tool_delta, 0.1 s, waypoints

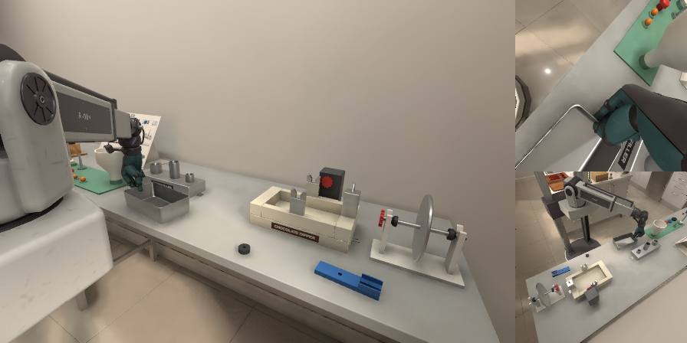R -433 366 854, 49 84 -22, -69 53 48, 0, tips 16 42 120, 23 56 122, 6 55 121, -8 29 70, -16 30 62. Base. Camera 416, 1 31 95, 100 -3 0

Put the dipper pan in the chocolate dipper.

R497482471501500500501t507539471i496479491m499479488r500500498l501500502 B500499500
